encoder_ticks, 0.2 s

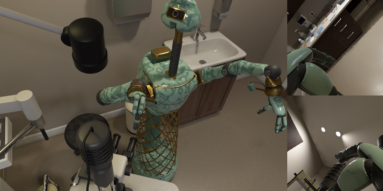R joints 155 63 76 99 30 63 -127, 433 -356 1399, 84 -49 -23, 25 -3 97, 81, tips 13 -10 103, 18 89 104, 3 90 105. L joints 143 2 0 23 0 -82 -2, 501 185 1214, 0 0 -100, -100 0 0, 81, tips 13 10 103, 18 -89 104, 3 -90 105. Torso joints 662. Camera 783 -501 1891, -63 29 -72, 39 92 3
3814,2766,2908,3180,2389,2762,603,81,13,-10,103,18,89,104,3,90,105,3673,2068,2044,2314,2047,1111,2028,81,13,10,103,18,-89,104,3,-90,105,662

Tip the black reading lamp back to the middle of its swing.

3794,2795,2905,3160,2256,2688,660,81,13,-10,103,18,89,104,3,90,105,3673,2068,2044,2314,2047,1111,2028,81,13,10,103,18,-89,104,3,-90,105,662
